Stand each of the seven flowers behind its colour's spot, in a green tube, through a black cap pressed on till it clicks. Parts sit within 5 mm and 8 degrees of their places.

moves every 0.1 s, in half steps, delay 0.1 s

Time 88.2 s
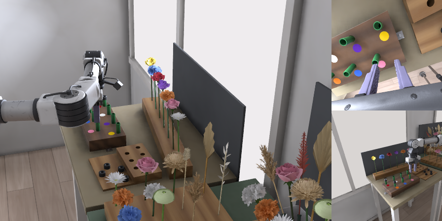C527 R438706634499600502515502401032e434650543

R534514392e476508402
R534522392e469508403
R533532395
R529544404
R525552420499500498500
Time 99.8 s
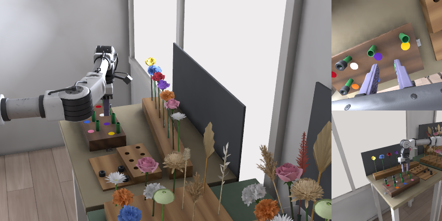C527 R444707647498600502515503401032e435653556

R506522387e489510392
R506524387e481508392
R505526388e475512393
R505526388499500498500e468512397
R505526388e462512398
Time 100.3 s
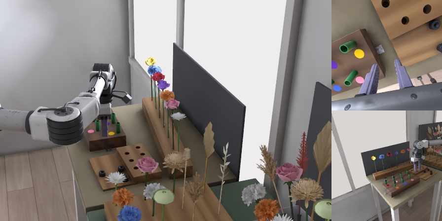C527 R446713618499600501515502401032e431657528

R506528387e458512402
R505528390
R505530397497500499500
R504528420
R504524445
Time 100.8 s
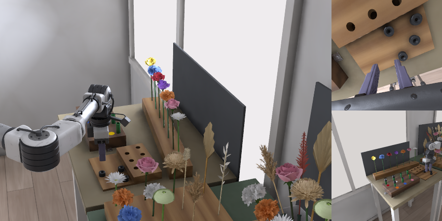C527 R447720589500600501515501401032e420660503

R501516472
hold
R500500500
hold
R500502500
R500514500
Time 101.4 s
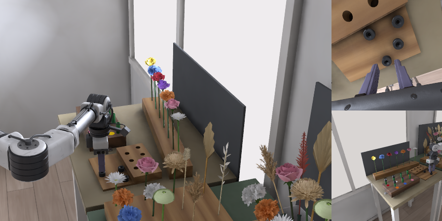C527 R447723582500600500515500401032e416662498

R500526500e499506498
R500532500500502500500
R500530500
R500522500
R500512500
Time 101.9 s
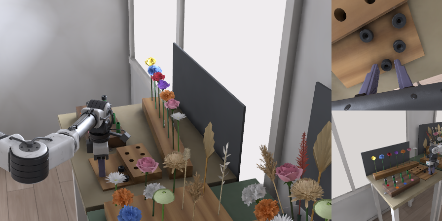C527 R448729582500600500514500401032e416664498

hold
R500502500
R500500500500500500468
hold
hold
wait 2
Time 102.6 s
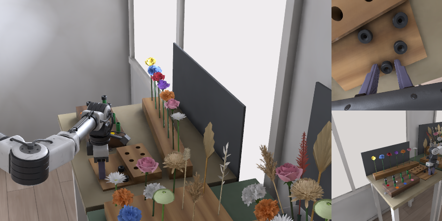C527 R448731582500600500514500401032e416665498

hold
hold
hold
R499480503
R499460510
R492452536501500497500
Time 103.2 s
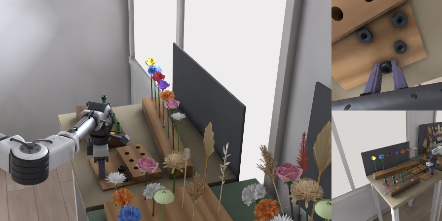C527 R448729582500600500514500401021e416665498

R486458562502500495500e530474538
R482462583502500492500
R478462592502500492500
R476464598501500490500
R477466599501500490500e542480584
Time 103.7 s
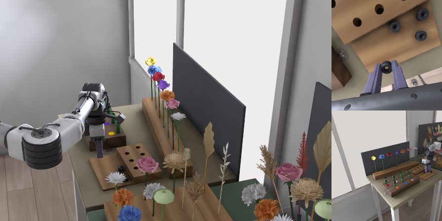C527 R444718598505600501514500401021e423659509

R477468599502500492500e537474587
R477468599502498492500
R476472598501498490500
R479468598501500490500
R477470599501500490500e517476600
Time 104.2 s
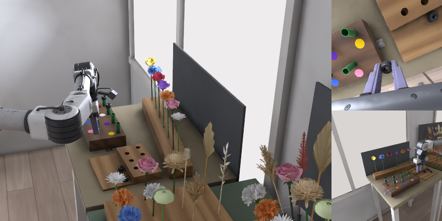C527 R438710623513599502515500401021e432654532

R477472599501500490500e510476602
R475478600501500490500e504480603
R477486599502500492500e498484599
R479494594502500492500
R481506581502500492500
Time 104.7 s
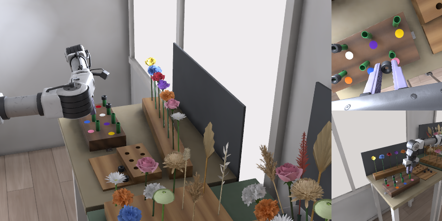C527 R432704649521598503515500401021e434649559

R487520555
R494528531503500496500
R498520513
hold
R500502500
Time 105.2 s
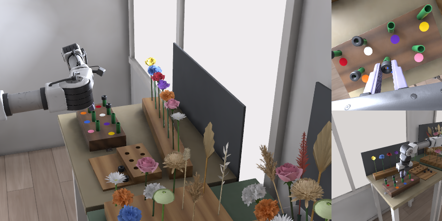C527 R429708662525597504515501401021e433651572

hold
hold
hold
R500510500
R500518500498498501500
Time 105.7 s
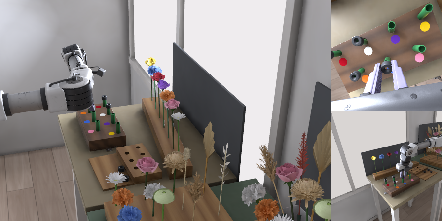C527 R429708662525597505515501401021e433651572

R503518501
R504510500e500498500
R505504502
R508502502
R508502502
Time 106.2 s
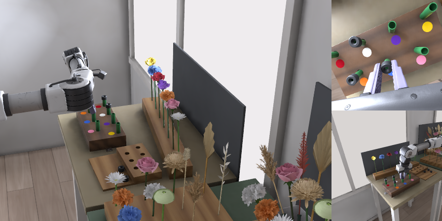C527 R430711662525597504516500401021e433652572

R507502501501500502500
R504502500498500513500
R500504500497500527500
R497506499496500534500
R495508498495500532500
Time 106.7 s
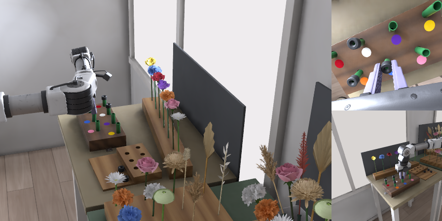C527 R431712662512599502516501401021e433654572

R495504498495500521500
hold
hold
hold
R500508500
R500518500e503502501
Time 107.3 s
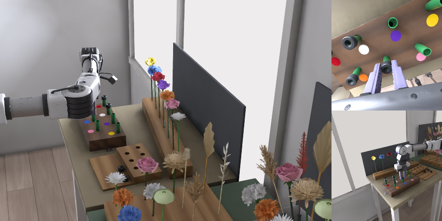C527 R430713662500600500516500401021e433658572

R500524500
R502530499
R502532499
R502528499
R502518499
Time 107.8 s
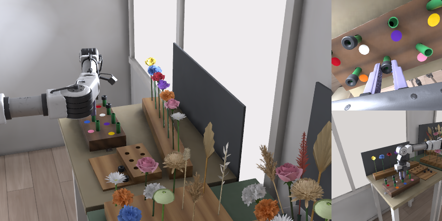C527 R430713662500600501516501401021e433658572

R502506499
R502492499
R502482499
R500478500
R498484501
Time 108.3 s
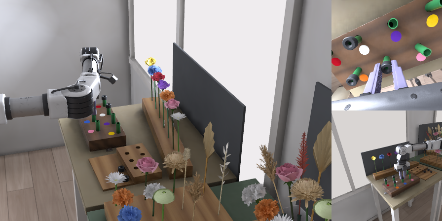C527 R430712662500600500516500401021e433657572

hold
hold
hold
R500508500502500504500
R500516500504500507500
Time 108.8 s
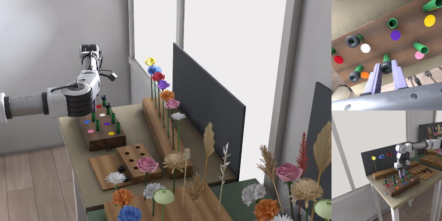C527 R430710662500600500516500401021e433656572

R500518500
R498516501501500502511
hold
hold
hold
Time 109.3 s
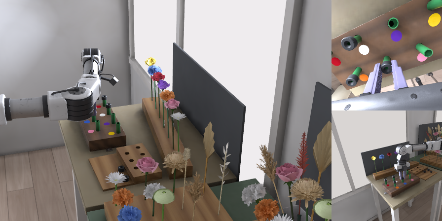C527 R430713662498600502516502401028e433659572

hold
hold
hold
hold
R502478495e503484496
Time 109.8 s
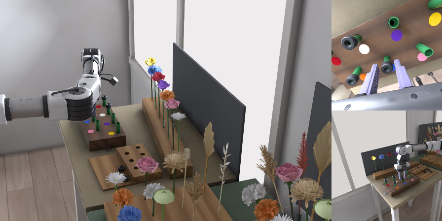C527 R430713662497600502516502401032e433659572

R505458488501500502500
R516454466
R525472443498498501500e508484443
R538488420499494498500e508488423
R545502407499492498500e505498410
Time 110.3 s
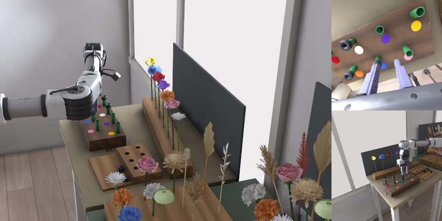C527 R433705654497600502517502401032e434655565

R547512399500494500500e502510403
R547518399500494500500
R545524400499492498500
R545526400497492499500e487512414
R546528401497494499500
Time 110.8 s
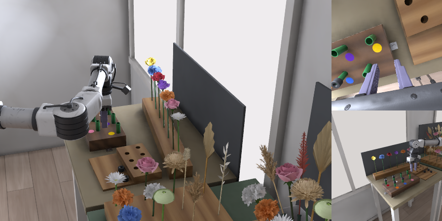C527 R444709631498600502522502403032e434658541

R546530401499494498500
R546530401499492498500e474516420
R546530401499492498500e472508424
R544532405499494498500
R539534410499494498500
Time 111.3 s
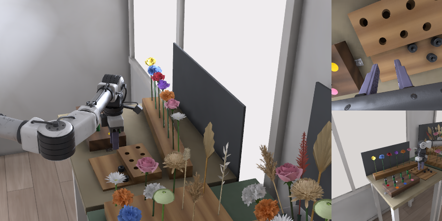C527 R457717603500600501529501404032e428661519

R532530430
R522526453
R511516478500498500500
hold
hold
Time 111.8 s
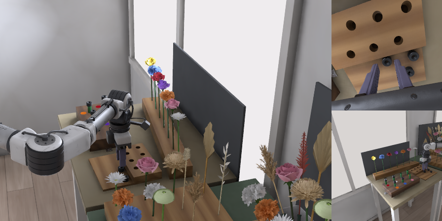C527 R463723589500600501532501405032e423665509

R500500500
R500502500
R500514500
R498526501497500499500e501504502
R498532501e500506500
R498530501
R500522500
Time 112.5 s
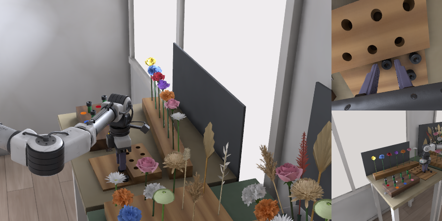C527 R463727589500600500532499405032e423666509

R500512500
R500506500
R500502500
hold
R500500500500500500468
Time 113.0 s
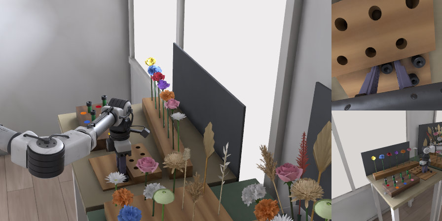C527 R463731589500600500532499405032e423668509

hold
hold
hold
hold
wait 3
R499478503
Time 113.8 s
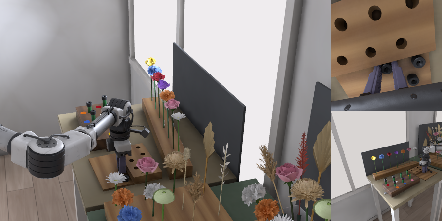C527 R463731590500600500532499405021e423668509

R499458510502500499500
R493448533503500496500
R487454560502500495500e521476539
R484458582502500492500e529474553
R482460592504500491500e529474561
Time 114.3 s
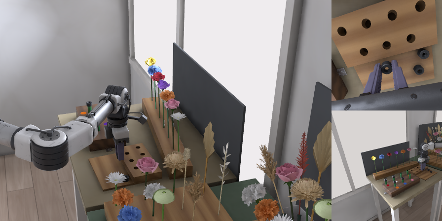C527 R461720598503600501532500405021e425664513

R480462596504500491500e529480569
R481458597503500489500e526476572
R479464598503500489500e524484573
R481462597506500490500e520480578
R481466597506500490500
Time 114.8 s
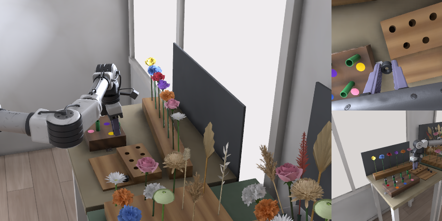C527 R456711623512599504532500405021e432658530

R479468598506500490500
R480474600503500489500e509482586
R480478600503500489500e505480591
R481490590504500491500e500486580
R485502577504500491500e497494570
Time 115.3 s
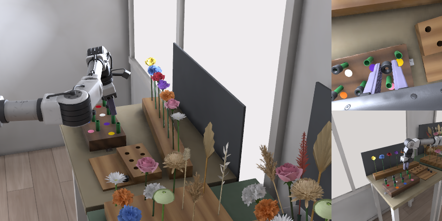C527 R451704648521598507532500405021e435653552

R490520551e497506545
R493528529
R497522511502500499500
hold
hold
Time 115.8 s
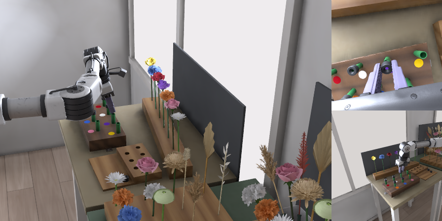C527 R449708658524597509532500405021e434654563

R500500500
R500502500
R500510500
R500520500
R503518501
R504510500
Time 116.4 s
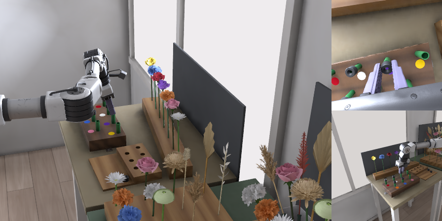C527 R449710658524597509532500405021e434656563

R505504502
R508502502
R509500504
R508500502499500503500
R503502501496500514500
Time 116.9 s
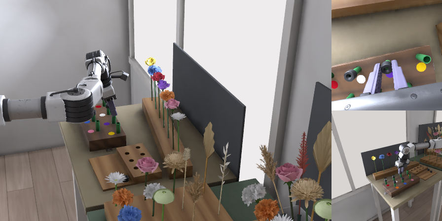C527 R451711659524597508532500405021e434657564

R500504500491500525500
R496508500488500532500e497506527
R493508499490498531500
R493502499493498520500
R497500499
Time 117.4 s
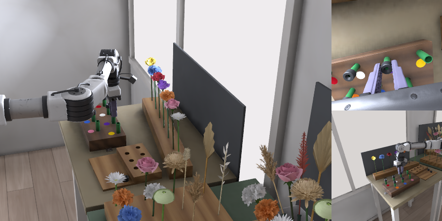C527 R450713659501600501532501405021e434658569

hold
hold
R500510500
R502518499
R502522499
R500530500
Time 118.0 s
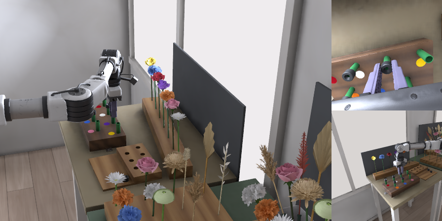C527 R450713658500600500533500405021e434659570

hold
hold
R500518500
R500506500
R501492502
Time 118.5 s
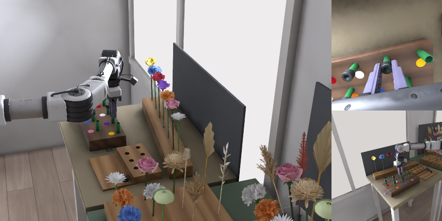C527 R449713658500600500532500405021e434660570

R501480502
R500476500
R499484498
hold
hold
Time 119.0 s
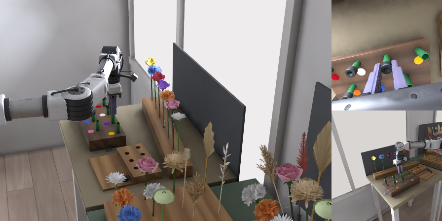C527 R450710658500600500533500405021e434658570

hold
R500508500496500502500
R500516500495500503500
R500520500495500503500e499498510
R499514498496502502511e498498505
R499508498
